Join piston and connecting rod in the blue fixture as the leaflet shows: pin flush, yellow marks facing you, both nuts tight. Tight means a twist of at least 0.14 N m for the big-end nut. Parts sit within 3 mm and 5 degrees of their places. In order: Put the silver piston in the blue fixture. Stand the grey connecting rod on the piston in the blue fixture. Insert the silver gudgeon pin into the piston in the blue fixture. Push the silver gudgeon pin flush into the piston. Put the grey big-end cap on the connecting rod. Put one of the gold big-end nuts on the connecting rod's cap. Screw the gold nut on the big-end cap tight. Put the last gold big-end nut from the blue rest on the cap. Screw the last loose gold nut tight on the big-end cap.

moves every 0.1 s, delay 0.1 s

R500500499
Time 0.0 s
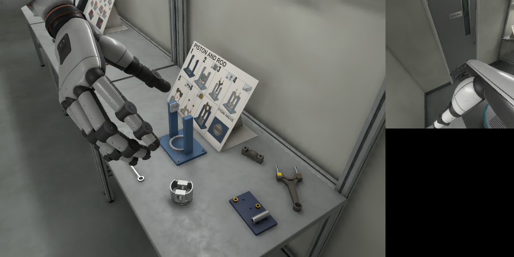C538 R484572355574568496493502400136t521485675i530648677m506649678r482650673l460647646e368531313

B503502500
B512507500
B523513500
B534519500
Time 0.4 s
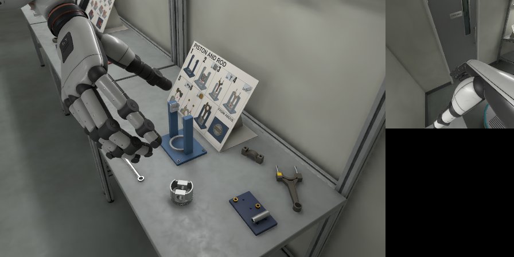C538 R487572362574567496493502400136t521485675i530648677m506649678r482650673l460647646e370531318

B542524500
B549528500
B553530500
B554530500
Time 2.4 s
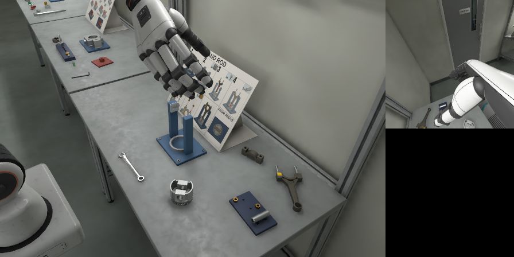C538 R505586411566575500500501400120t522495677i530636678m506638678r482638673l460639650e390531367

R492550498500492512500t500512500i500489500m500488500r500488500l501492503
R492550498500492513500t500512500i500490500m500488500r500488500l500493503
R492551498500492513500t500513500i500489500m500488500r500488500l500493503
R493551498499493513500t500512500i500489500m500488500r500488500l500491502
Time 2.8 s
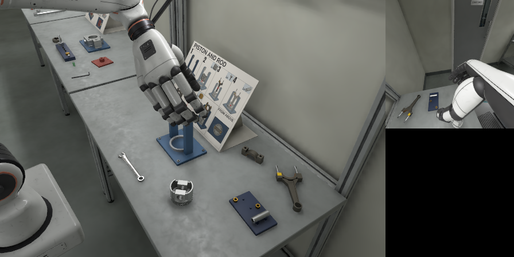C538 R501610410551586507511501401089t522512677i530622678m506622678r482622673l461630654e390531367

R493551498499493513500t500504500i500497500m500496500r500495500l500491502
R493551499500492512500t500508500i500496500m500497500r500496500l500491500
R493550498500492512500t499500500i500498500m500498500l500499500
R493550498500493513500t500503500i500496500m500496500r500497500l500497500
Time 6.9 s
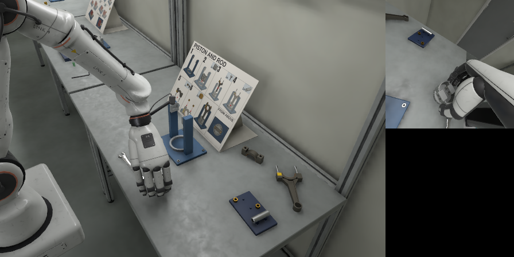C538 R473682420498599512536512408074t521519676i530614678m506614678r482615673l461618655e411537390

hold
Rt500506500i500495500m500495500r500494500l500496500
Rt500512500i500489500m500489500r500489500l500490500
Rt500512500i500489500m500488500r500488500l500489500
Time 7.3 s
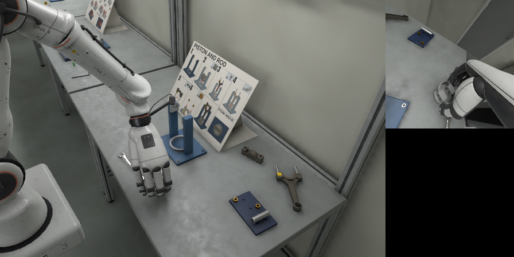C538 R472682419498599512536512408061t521524677i530608678m506606678r482607673l461610655e411537390

Rt500505500i500499500m500502500r500498500l500497500
Rt502520497i500492499m500502499
Rt503535492i499484497m500498498
Rt503536490i499480496m500493498
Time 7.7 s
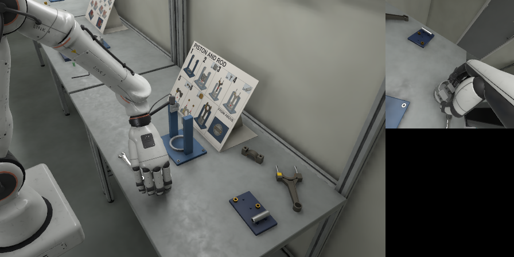C538 R472682420498599512536512408055t521531676i530612678m506604676r482607673l461610655e411537390

Rt504537490i499472495m500490499r500499500l500499500
Ri499468494m500491499r500495500l500495500
hold
Ri499469494r500496500
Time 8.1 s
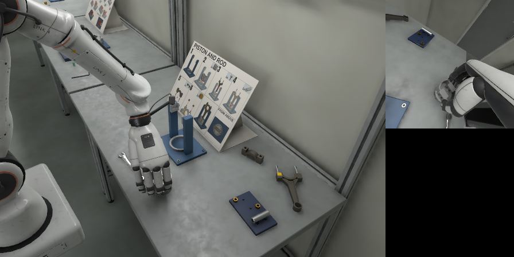C538 R472682419498599511536511408054t521531676i530611678m506602677r482603673l461605655e411537390

Rt504533491i499473495m500494498
Rt504531492i499474496
R500496500t504529493m500495499
R500488500t504528493i499474495
R500480500t504527493
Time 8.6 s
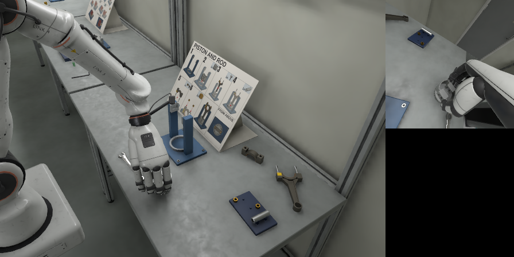C538 R472680420498599511536511407054t521531676i530611679m506602677r482601673l461605655e410537389

R500474500500497500500t504526494m500496499
R500473501500493501500t503526494i499475496
R501475502500488501500
R502476504500485500500
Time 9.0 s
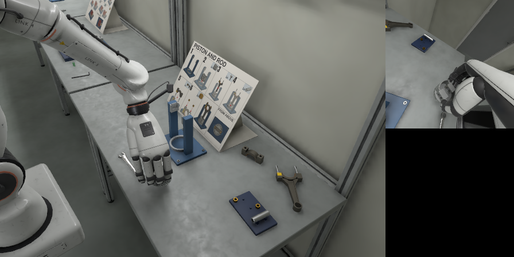C538 R473668421495599511548512413054t521531676i530611679m506602677r482601673l461605655e403534382

R502475506500483500500
R502475507500483501500
R503476508500483501500t503525494i499476495
R503476509500483500500
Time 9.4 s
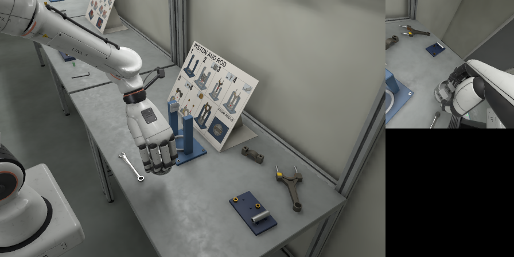C538 R473659423492599509567513427054t521531676i530611679m506602677r482601673l461605655e397532374

R503476510500482500500
R504477511501482500500
R505478512501483500500
R506478513500483500500
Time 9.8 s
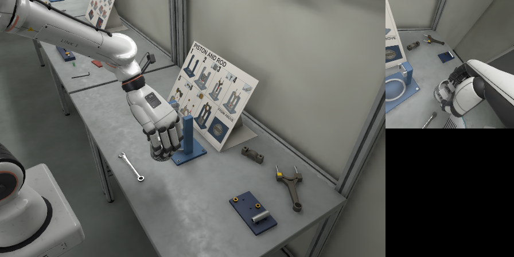C538 R475649428489599507584513447054t521530676i530611678m506602677r482601673l461605655e392531369

R506479515500483500500
R506480516501483500500
R507481516501483500500
R508481517501483500500
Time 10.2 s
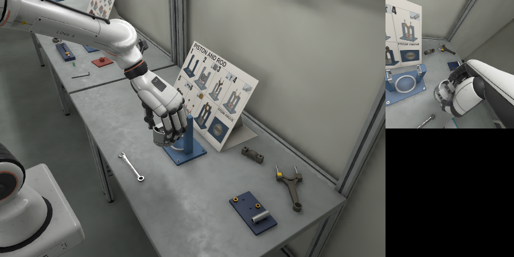C538 R478641436487599503595513472054t521530676i530611678m506602677r482601673l461605655e390531367

R508483518501483500500
R509485519501483500500
R510486521501483500500
R510488522501482500500
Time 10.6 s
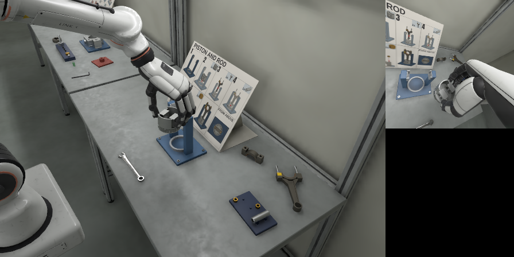C538 R482634444486599500599514498054t521530676i530611678m506602677r482601673l461605655e391531369

R511489522502482499500
R512491522502483499500
R512492523502484500500
R512494525502483500500
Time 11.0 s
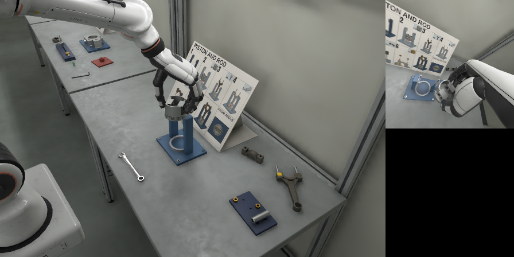C538 R488631456486599496595515528054t521530676i530611678m506602677r482601673l461605655e396532373

R513497525502483500500
R514499525502483500500
R514501525502483500500
R513503523502485501500
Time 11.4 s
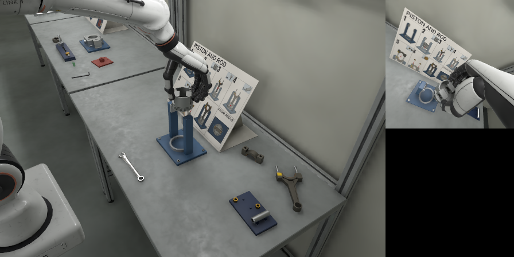C538 R493631466486599494585515550054t521530676i530611678m506602677r482601673l461605655e404534380

R512504520502487501500
R510503516502490500500
R507502511502492500500
R504501506502495500500
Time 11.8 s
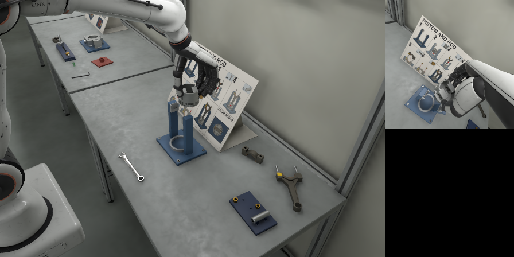C538 R497633474486599492575516564054t521530676i530611678m506602677r482601673l461605655e411536386

R501500502
hold
hold
hold
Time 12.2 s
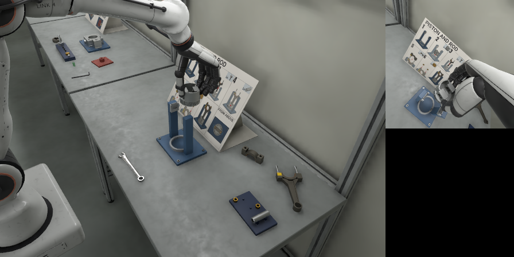C538 R498633475487599493574515566054t521530676i530611678m506602677r482601673l461605655e412537386

R498507498502500499500
R497516497503499498500
R498527497
R499534498
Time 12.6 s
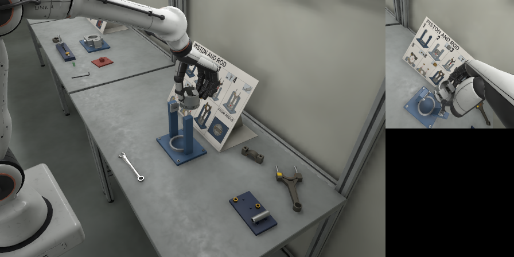C538 R497640474488599496574512567054t521530676i530611678m506602677r482601673l461605655e412537386

R499539499
R499537499
R497533498500498500500
R495527496501496500500i498476495m501496498
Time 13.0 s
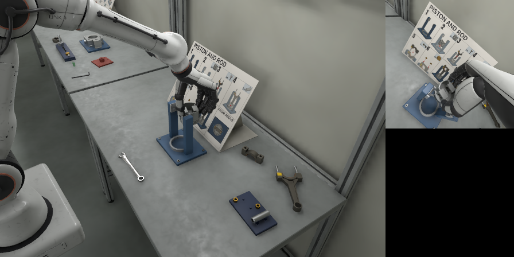C538 R497657474488599495573513568054t521530676i530611678m506602677r482601673l461605655e417539390

R493522494501493499500
R490520493500491499500
R489518493500489500500t503527494i499475495
R489518492500489500500t503529493m500496499
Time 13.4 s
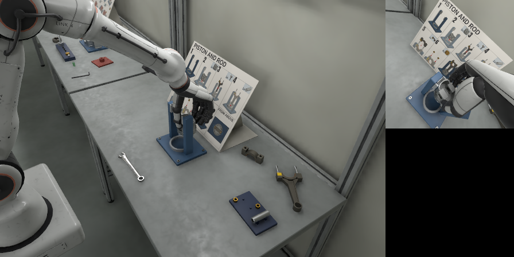C538 R493668471490599493561512578054t522530676i529611678m506601676r482601673l461605655e419540391

R491514493501491500500i500474495
R493510495501494500500
R496505497500497500500
hold
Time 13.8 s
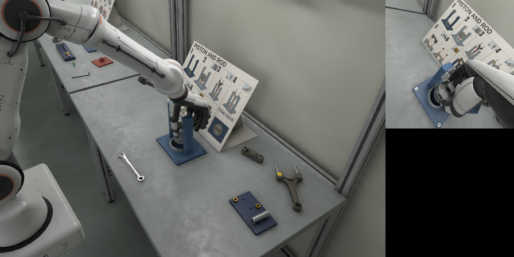C538 R490672470491599493555511583054t521530676i530610678m506602676r482601673l461605655e420541391

hold
hold
R499499499501499501500
R498501498501498501500t503528494i499475495
R498503498501497501500
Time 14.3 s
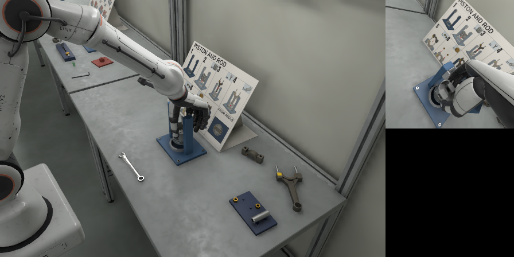C538 R490673470490599493553511584054t521530676i530610678m506602676r482601673l461605655e421541391

R498504498501497501500
R499504498501498500500
R498503498501499500500
R498503498501499501500
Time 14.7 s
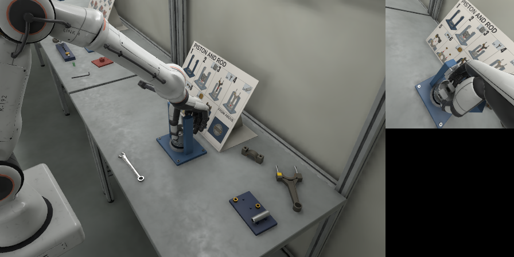C538 R489675469489599494550511586054t521530676i530610678m506601676r482601673l461605655e422542392

R499503498
R500503499
R500503499
R500503499t504527494
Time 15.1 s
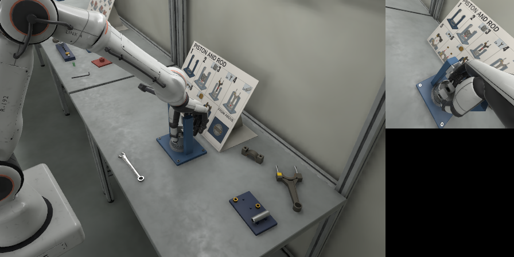C538 R489677469489599494549511586054t521530676i530610678m506601676r482601673l461605655e423543392

R499504499
R499504499
R499502499
R499501499
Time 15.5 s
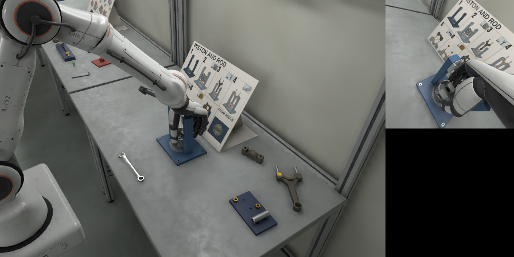C538 R489679469488599494550511586054t522530677i530610678m506601676r482601673l461605655e424543393

hold
R500498499
hold
hold
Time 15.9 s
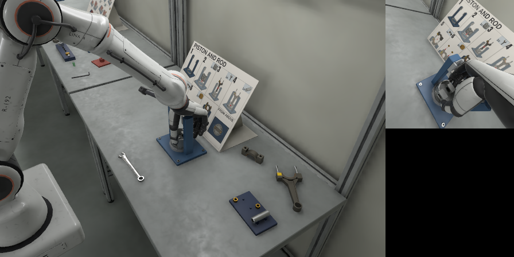C538 R489679469488599494550511586054t522530677i530610678m506601676r482601673l461605655e424543393

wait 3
R499499499t502525494i499478496m500497499
Rt501511498i499490499m500499500
Rt500499500i500501500m500501500
Rr500501500l500501500
Rt500499500i500501500m500502500r500502500l500502500
Rt500498500i500501500m500502500r500503500l500503500
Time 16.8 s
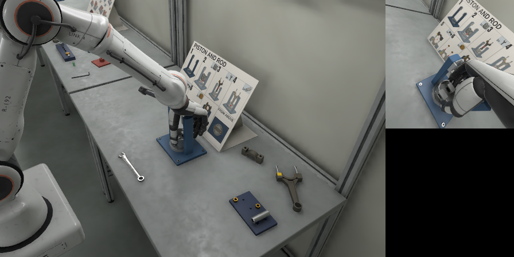C538 R489679469489599494550511586059t522528677i530613678m506603677r482602673l461606655e424543393

Rt500497500i500503500m500504500r500505500l500505500
Rt500489500i500509500m500510501r500513500l500510500
Rt500491500i500507500m500510501l500510500
Ri500502500
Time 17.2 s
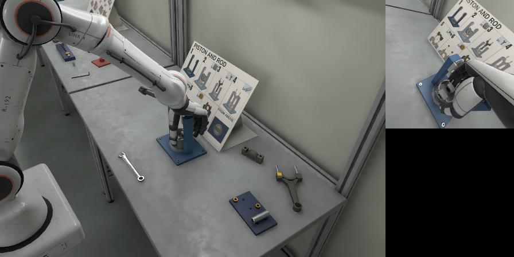C538 R489679469488599494550511586076t522519677i530620678m506612678r482614673l461616656e424543393

Ri500497500
R499495499i500495500
R499490499
R499486499
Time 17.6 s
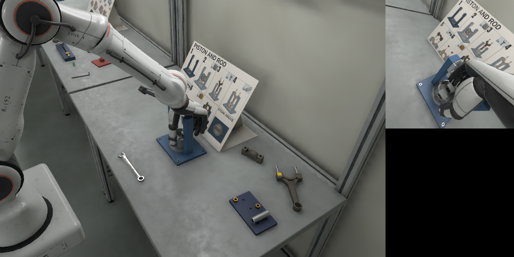C538 R489676469489599494550511586077t522517677i530616678m506615678r482616673l461618655e423543392

R500485499t500501500
R500481499
R500476499
R499468499
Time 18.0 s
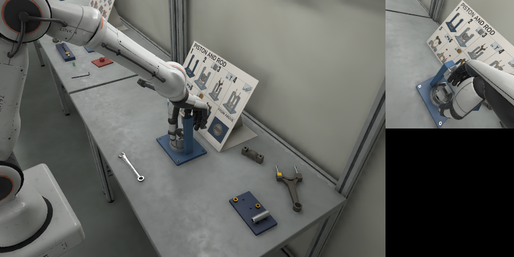C538 R489669469489599494550511586076t522518677i530616678m506615678r482616673l461618655e419540390

R499460499500499500500
R499456499
R499455499
R499460499
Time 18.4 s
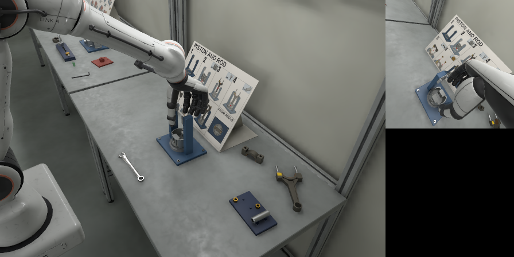C538 R489649469489599495549510587076t522518677i530615678m506615678r482616673l461618655e412536384

R499466499
R500478499
hold
hold
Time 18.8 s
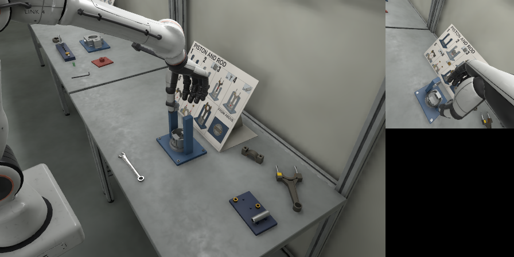C538 R489641469489599494549510587076t522518677i530615678m506615678r482616673l461618655e409535381

hold
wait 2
Rt499495501i501506501m500504501r500496499
Rt499484502i502516502m501513502r500475489l502485499
Rt500475500i503527500m502524501r502451465l507453485
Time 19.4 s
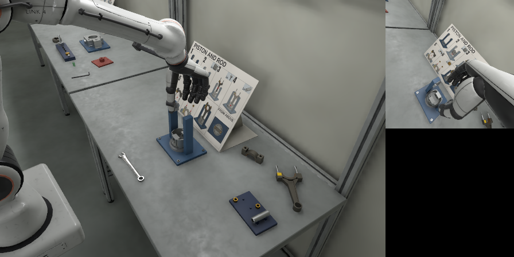C538 R489642469489599494549511587083t521514677i530620679m506617678r482612672l461617656e409535382

Rt501474497i503524497m502528499r503449434l509440454
Ri502514497m502520498r499472437l506459437
Rt500492498r501493469l502487454
Rr501500494l501501478
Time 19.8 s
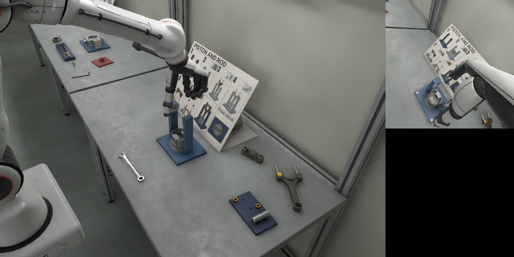C538 R489642469489599494549511587136t522486675i533645678m509648678r484556600l469553598e409535382

Rr501500497l501500495
Rr501500497l501500497
Rr501500497l501500498
Rr500500498
